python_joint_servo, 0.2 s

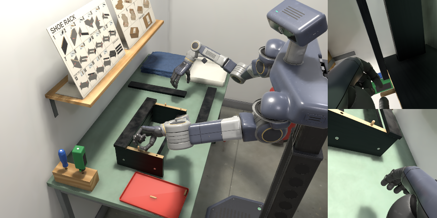R joints 57 56 -42 55 70 -90 -73, 532 -423 140, 0 1 -100, 60 80 1, 80, tips 15 -1 124, 21 95 125, 4 95 125, -13 94 121, -28 96 107. L joints 15 79 -123 84 11 -91 53, 587 173 156, 37 83 -41, -92 38 -5, 7, tips 17 -31 107, 18 -63 108, 6 -44 74, -10 -40 66, -21 -39 59. Torso joints 641. Base. Camera 205 1004 1093, 23 -75 -62, -95 -30 0
right.servo_j([0.993, 0.969, -0.726, 0.957, 1.221, -1.572, -1.272])
right.gripper.move(0.080)
right.move_thumb(0.015, -0.001, 0.124)
right.move_index(0.021, 0.095, 0.125)
right.move_middle(0.004, 0.095, 0.125)
right.move_ring(-0.013, 0.094, 0.121)
right.move_little(-0.028, 0.096, 0.107)
left.servo_j([0.253, 1.371, -2.148, 1.468, 0.197, -1.590, 0.931])
left.gripper.move(0.007)
left.move_thumb(0.017, -0.031, 0.107)
left.move_index(0.018, -0.063, 0.108)
left.move_middle(0.006, -0.044, 0.074)
left.move_ring(-0.010, -0.040, 0.066)
left.move_little(-0.021, -0.039, 0.059)
torso.move(0.641)
base.move(0.000, 0.000, 0.000)

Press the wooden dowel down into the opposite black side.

right.servo_j([0.993, 0.967, -0.727, 0.955, 1.220, -1.569, -1.275])
right.gripper.move(0.081)
left.servo_j([0.255, 1.396, -2.150, 1.494, 0.211, -1.608, 0.925])
torso.move(0.642)
